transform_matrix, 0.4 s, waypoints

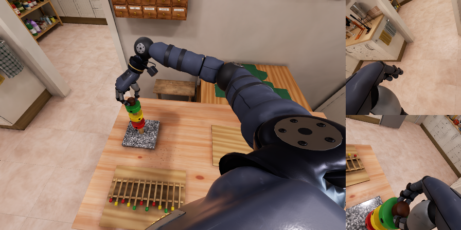R 567 -150 292, -3 -1 -100, 11 99 -1, 23, tips 16 28 124, 24 65 125, 6 66 125, -10 43 56, -22 42 51. L 496 384 507, 0 0 -100, -100 0 0, 96, tips 15 12 123, 21 -106 124, 4 -106 125, -13 -107 122, -28 -104 102. Base. Head -35 53. Camera 109 -42 769, 49 -35 -80, -58 -81 0
right matrix: -0.994 0.108 -0.033 0.567 0.108 0.994 -0.008 -0.150 0.032 -0.011 -0.999 0.292; gripper: 0.023; thumb: 0.016 0.028 0.124; index: 0.024 0.065 0.125; middle: 0.006 0.066 0.125; ring: -0.010 0.043 0.056; little: -0.022 0.042 0.051
left matrix: 0.000 -1.000 0.000 0.496 -1.000 0.000 -0.001 0.384 0.001 0.000 -1.000 0.507; gripper: 0.096; thumb: 0.015 0.012 0.123; index: 0.021 -0.106 0.124; middle: 0.004 -0.106 0.125; ring: -0.013 -0.107 0.122; little: -0.028 -0.104 0.102
base: 0.000 0.000 0.000
head: -0.619 0.929

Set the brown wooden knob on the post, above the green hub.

right matrix: -0.650 0.759 -0.027 0.566 0.759 0.651 0.022 -0.150 0.034 -0.006 -0.999 0.290; gripper: 0.008; thumb: 0.019 0.056 0.114; index: 0.022 0.050 0.120; middle: 0.006 0.052 0.119; ring: -0.011 0.043 0.056
left matrix: 0.000 -1.000 0.000 0.497 -1.000 0.000 0.000 0.384 0.000 0.000 -1.000 0.507
head: -0.617 0.929
